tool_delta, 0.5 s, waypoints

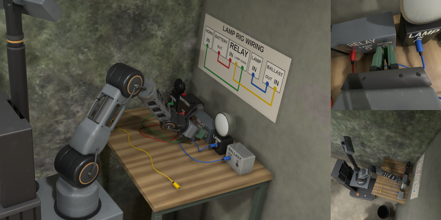R 234 902 1512, 77 51 39, 45 -1 -89, 13. Base. Camera 951, 5 47 88, 100 -10 0

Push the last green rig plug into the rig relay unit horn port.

R509501512500501500487 B500500500
